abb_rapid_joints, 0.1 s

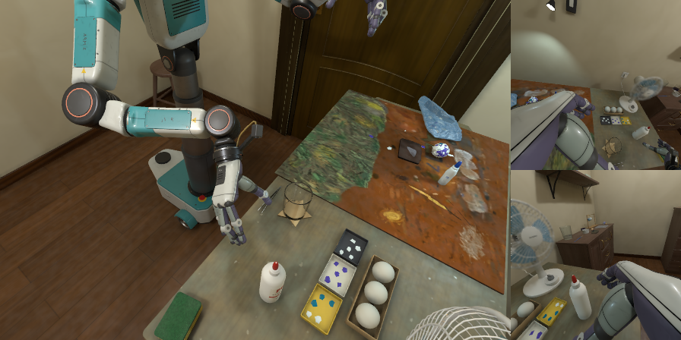R joints 26 42 -32 96 -5 -76 133, 606 -377 120, 70 7 -71, 9 -100 0, 93, tips 15 -10 122, 21 104 119, 3 105 123, -13 105 120, -29 101 99. L joints 62 29 -31 103 63 -86 80, 574 43 417, -7 -77 -63, -96 -13 27, 93, tips 15 10 122, 21 -103 119, 4 -105 123, -13 -106 119, -28 -102 98. Torso joints 474. Camera 765 -624 603, -37 56 -74, 82 58 3
T_ROB_R: MoveAbsJ [25.6,42.2,-32.3,96.3,-4.8,-76.3,132.7], vmax, fine, tool0;
T_ROB_R: g_MoveTo 93.1;
T_ROB_R: Set_thumb [15.0,-9.6,122.0];
T_ROB_R: Set_index [21.0,103.9,118.9];
T_ROB_R: Set_middle [3.5,105.1,122.6];
T_ROB_R: Set_ring [-12.5,105.3,119.6];
T_ROB_R: Set_little [-28.6,101.3,98.5];
T_ROB_L: MoveAbsJ [62.0,29.0,-31.0,102.7,63.3,-86.1,79.9], vmax, fine, tool0;
T_ROB_L: g_MoveTo 93.1;
T_ROB_L: Set_thumb [15.0,9.7,122.0];
T_ROB_L: Set_index [21.3,-103.4,119.1];
T_ROB_L: Set_middle [4.0,-104.9,122.9];
T_ROB_L: Set_ring [-12.6,-105.6,119.4];
T_ROB_L: Set_little [-28.4,-101.5,98.4];
Set_torso [474.2];

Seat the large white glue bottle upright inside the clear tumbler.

T_ROB_R: MoveAbsJ [26.5,44.0,-30.1,92.9,-3.7,-74.7,133.1], vmax, fine, tool0;
T_ROB_R: Set_thumb [15.2,-9.0,122.0];
T_ROB_R: Set_index [20.9,104.3,118.4];
T_ROB_R: Set_middle [3.5,104.7,122.5];
T_ROB_R: Set_little [-28.6,101.1,98.7];
T_ROB_L: MoveAbsJ [62.1,29.0,-31.0,102.7,63.4,-86.1,79.9], vmax, fine, tool0;
